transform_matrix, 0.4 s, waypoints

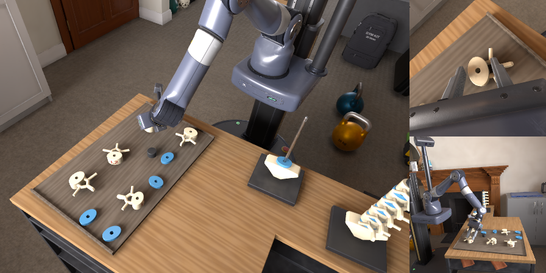R 509 -204 45, -25 -63 -73, -93 37 0, 47. Base. Camera 988 310 716, -59 -35 -73, -59 80 9
matrix: -0.269 -0.929 -0.253 0.509 -0.681 0.369 -0.632 -0.204 0.681 0.003 -0.732 0.045; gripper: 0.047
base: 0.000 0.000 0.000

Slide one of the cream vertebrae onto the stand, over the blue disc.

matrix: -0.269 -0.930 -0.252 0.510 -0.682 0.369 -0.632 -0.203 0.680 0.002 -0.733 0.045; gripper: 0.007
